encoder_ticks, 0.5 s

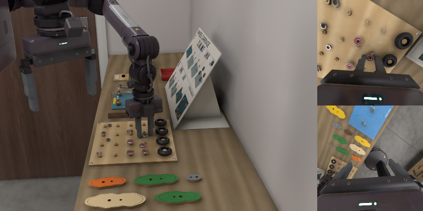R joints 157 54 -139 128 -78 33 -161, 373 -262 312, 0 0 -100, -74 -68 0, 110. L joints 82 32 -110 87 -66 -6 81, 485 158 13, 0 0 -100, 90 44 0, 28. Torso joints 828. Base. Camera 589 -914 571, -5 92 -39, 100 4 -2
3839,2666,461,3508,1163,2421,213,110,2981,2415,800,3038,1302,1983,2968,28,828,0,0,2048

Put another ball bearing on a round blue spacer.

3838,2667,461,3509,1164,2419,213,110,2992,2418,796,3046,1298,1989,2974,14,829,0,0,2048
